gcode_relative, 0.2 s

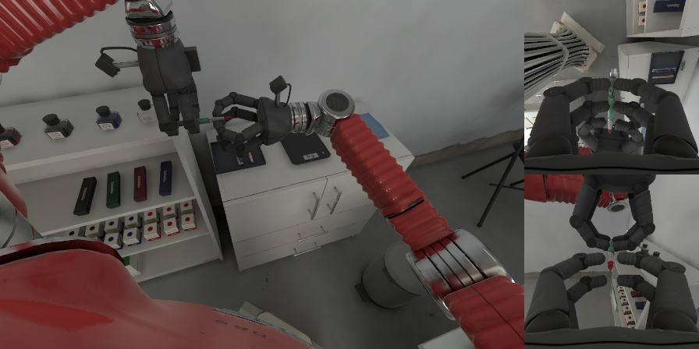R 352 284 1204, -60 80 -1, 79 60 11, 14, tips 18 -15 131, 18 15 131, -18 15 130, -18 -15 131. L 321 321 1213, 1 -1 -100, 79 61 0, 3, tips 19 10 130, 18 -9 129, -18 -10 129, -18 10 129. Camera 83 36 1489, 56 30 -77, 47 -88 0

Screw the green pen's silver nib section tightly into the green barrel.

T1 G91 G1 X5.7 Y3.3 Z2.6 A14.0 B-18.1 C-2.3 S14.6
T2 G91 G1 X0.0 Y0.0 Z0.0 A0.0 B0.0 C0.0 S0.3
